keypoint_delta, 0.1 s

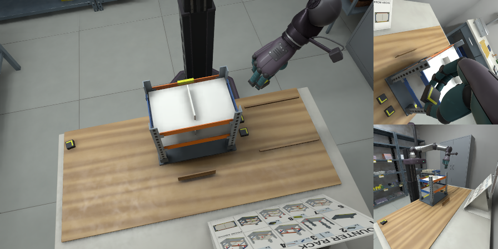R 187 654 489, -11 98 15, -81 0 -58, 26, tips 15 24 124, 24 65 125, 7 65 125, -10 43 56, -22 42 51. Base. Camera 992, -5 88 47, 100 5 0

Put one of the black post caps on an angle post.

R463501469497500490516500519t501512497i499496499m500495498r500500500l501500500 B500500500
